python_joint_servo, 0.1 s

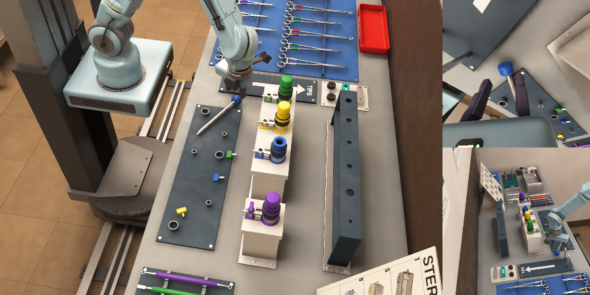R joints 2 26 -21 115 11 47 68, 490 -124 52, 6 9 -99, 87 -49 1, 43. Torso joints 492. Base. Camera 607 -1026 917, -12 62 -77, 98 19 0
arm.servo_j([0.041, 0.459, -0.364, 2.016, 0.189, 0.828, 1.190])
arm.gripper.move(0.043)
torso.move(0.492)
base.move(0.000, 0.000, 0.000)

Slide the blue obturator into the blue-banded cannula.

arm.servo_j([0.043, 0.466, -0.361, 2.017, 0.195, 0.821, 1.187])
